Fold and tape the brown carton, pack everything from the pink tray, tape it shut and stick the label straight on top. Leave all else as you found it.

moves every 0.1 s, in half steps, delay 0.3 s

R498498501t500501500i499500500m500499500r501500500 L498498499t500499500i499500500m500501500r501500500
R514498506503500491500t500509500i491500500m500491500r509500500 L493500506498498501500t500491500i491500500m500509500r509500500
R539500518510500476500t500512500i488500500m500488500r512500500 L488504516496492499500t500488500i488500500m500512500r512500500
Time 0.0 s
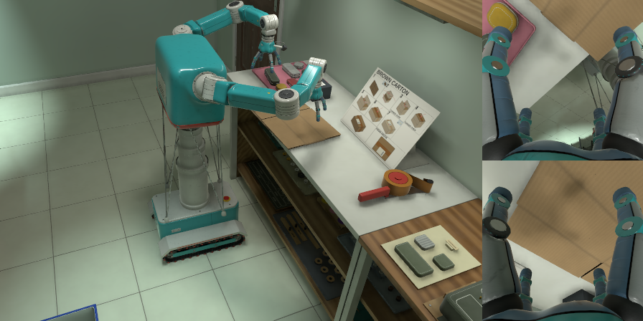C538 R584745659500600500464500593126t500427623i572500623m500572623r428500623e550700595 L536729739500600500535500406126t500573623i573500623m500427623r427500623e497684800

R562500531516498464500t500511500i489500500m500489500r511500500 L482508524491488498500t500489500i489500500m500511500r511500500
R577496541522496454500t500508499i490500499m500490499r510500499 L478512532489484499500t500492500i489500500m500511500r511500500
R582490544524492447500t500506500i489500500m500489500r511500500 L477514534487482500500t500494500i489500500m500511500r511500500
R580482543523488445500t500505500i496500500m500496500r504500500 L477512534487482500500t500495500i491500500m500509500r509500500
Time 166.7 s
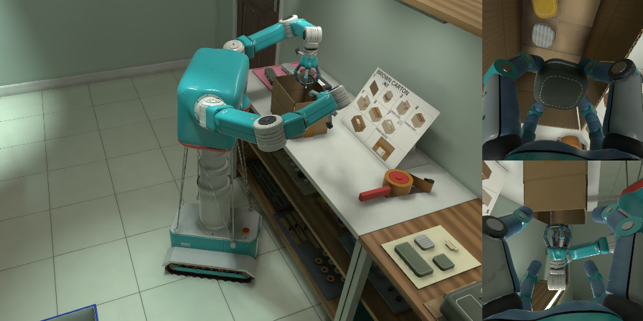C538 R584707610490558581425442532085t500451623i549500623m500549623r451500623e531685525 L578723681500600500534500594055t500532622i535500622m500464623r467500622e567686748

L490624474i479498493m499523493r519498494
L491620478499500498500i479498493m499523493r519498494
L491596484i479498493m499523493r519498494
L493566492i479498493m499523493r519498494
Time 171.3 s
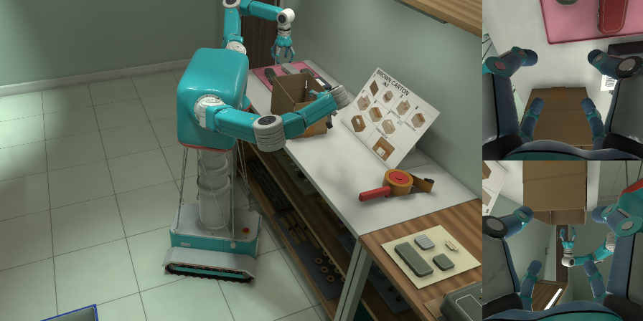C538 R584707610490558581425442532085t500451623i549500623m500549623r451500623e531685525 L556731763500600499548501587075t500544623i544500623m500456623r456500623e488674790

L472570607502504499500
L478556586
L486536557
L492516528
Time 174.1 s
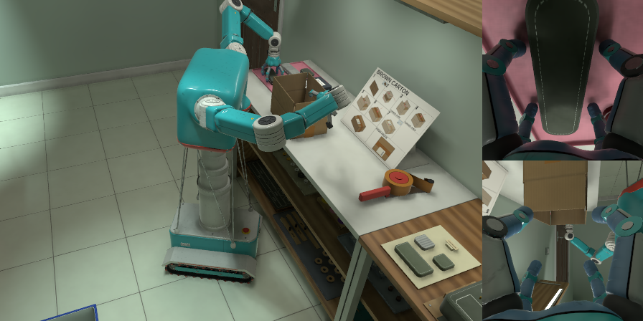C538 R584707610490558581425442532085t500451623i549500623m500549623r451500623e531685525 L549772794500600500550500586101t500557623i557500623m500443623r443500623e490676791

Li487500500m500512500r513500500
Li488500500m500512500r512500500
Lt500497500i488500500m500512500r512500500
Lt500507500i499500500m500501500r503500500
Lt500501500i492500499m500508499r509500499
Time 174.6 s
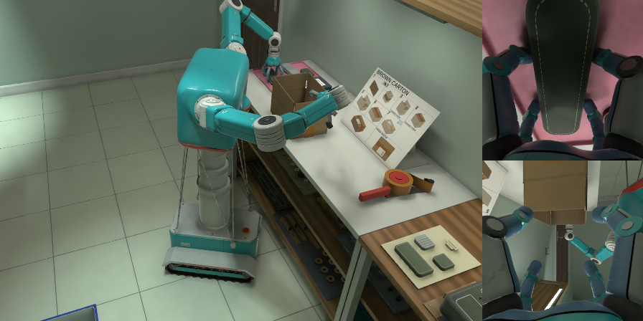C538 R584707610490558581425442532085t500451623i549500623m500549623r451500623e531685525 L549772794500600500550500586077t500546623i544500623m500455623r456500623e490676791

Lt500493499i481500496m500519496r519500496
Lt500486498i475500494m500525494r526500494
Li478500495
L500490500
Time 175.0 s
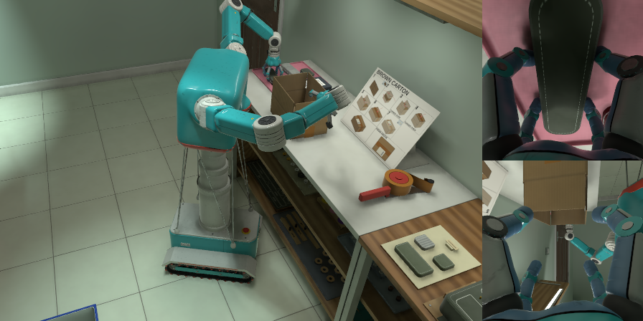C538 R584707610490558581425442532085t500451623i549500623m500549623r451500623e531685525 L549772794500600500550500586077t500547623i540500623m500457623r457500623e490676791

L500476500t500489499r525500494
L498458501
L498440501e471492494
L498446499
L498472501
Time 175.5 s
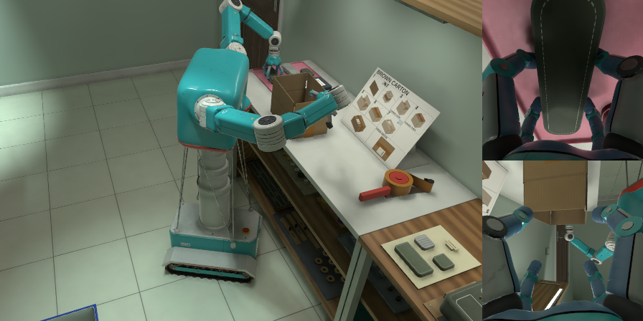C538 R584707610490558581425442532085t500451623i549500623m500549623r451500623e531685525 L549769794500600500550500586075t500546623i539500623m500458623r457500623e488675790

L500492500
hold
hold
L504466484
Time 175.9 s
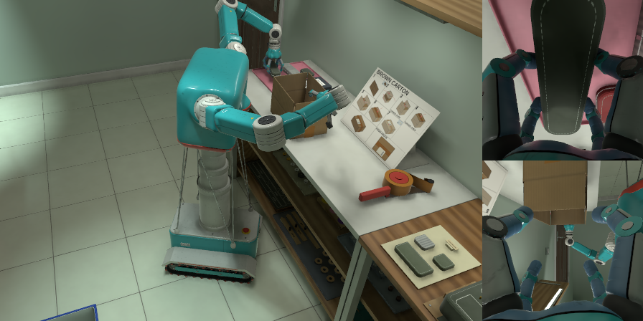C538 R584707610490558581425442532085t500451623i549500623m500549623r451500623e531685524 L549761794500600500550500586075t500546623i539500623m500458623r457500623e484674790

L509430468
L511402455
L515392445
L522394433500498500500
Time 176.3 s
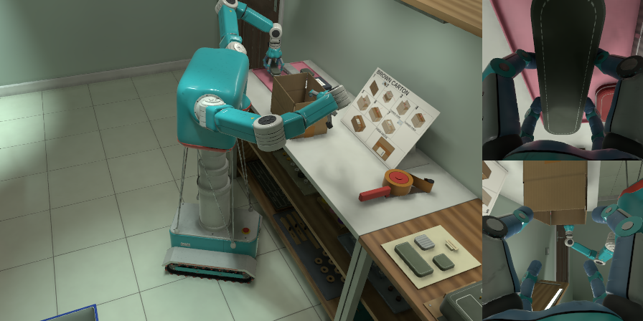C538 R584707610490558581425442532085t500451623i549500623m500549623r451500623e531685525 L550756792500600500550500586074t500546623i539500623m500458623r457500623e483673789

L526404419498498501500m499523495
L529416403498496501500m499523495
L531432395i480499495m499523495
L532456384498498501500i480499495m498523495r525499494
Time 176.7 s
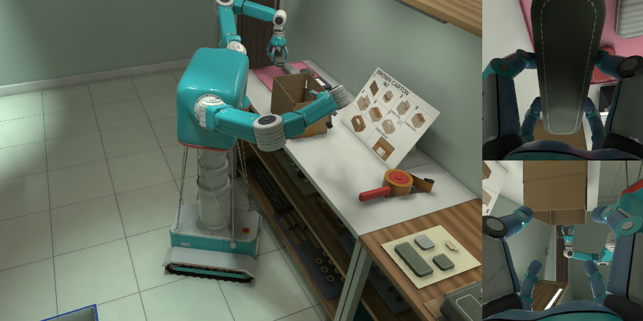C538 R584707610490558581425442532085t500451623i549500623m500549623r451500623e531685525 L555731777500600500550500587074t500546623i539500623m500458623r457500623e483672789

L532478378498496501500i480499495m498523495r525499494
L531492374i480499495m498523495r525499494
L531496374i480499495m498523495r525499494
L531498374498498501500i480499495m498523495r525499494e646538466
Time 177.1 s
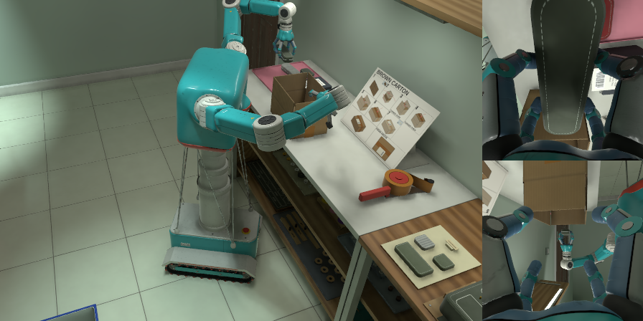C538 R584707610490558581425442532085t500451623i549500623m500549623r451500623e531685524 L561721755500600500548500588074t500546623i539500623m500458623r457500623e502677792

L530498372498496501500i480499495m498523495r525499494e644526444
L528496372i480499495m498523495r525499494e635520428
L528498372i480499495m498523495r525499494e622512413
L528500372500498500500i480499495m498523495r525499494e608504402
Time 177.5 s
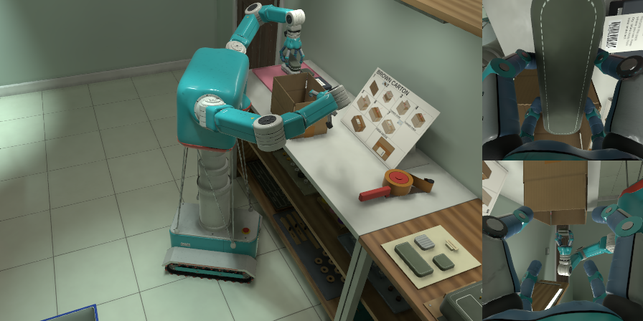C538 R584707610490558581425442532085t500451623i549500623m500549623r451500623e531685525 L568721724500600500546500589074t500546623i539500623m500458623r457500623e534686785

L529502374i480499495m498523495r525499494e586486399
L526528394498498499500i480499495m498523495r525499494e562494414
L522558422498498499500i480499495m497523495r525499494e544518439
L519594461i480499495m497523495r525499494
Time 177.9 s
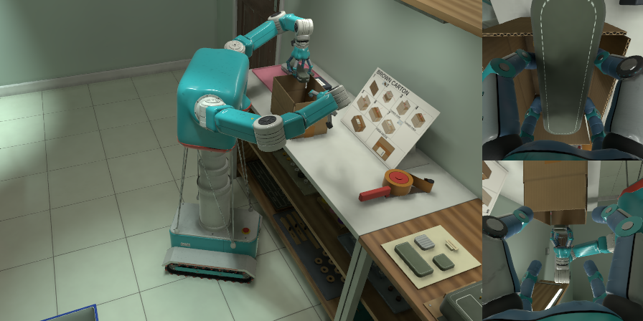C538 R585707610490558581425442532085t500451623i549500623m500549623r451500623e531685525 L575721696500600501545499589074t500546623i539500623m500458623r457500623e558686764

L515618489i480499495m497523495r525499494
L514626504i480499495m497523495r525499494
L512622507i480499495m497523495r525499494
L508598506i480499495m497523495r525499494
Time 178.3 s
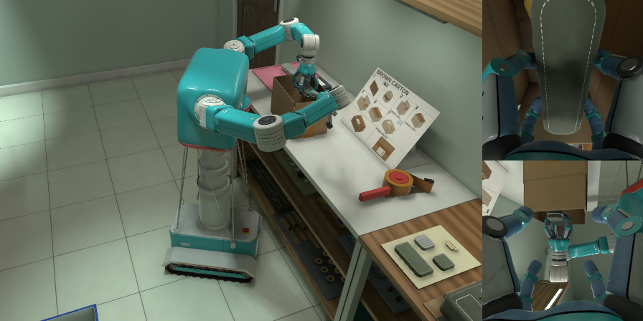C538 R584707610490558581425442532085t500451623i549500623m500549623r451500623e531685525 L579737685500600500544500590074t500546623i539500623m500458623r457500623e565694756

L505568503i480499495m497523495r525499494
L502548501502500499500i480499495m497523495r525499494
L500538500i480499495m497523495r525499494
L498532501i480499495m497523495r525499494
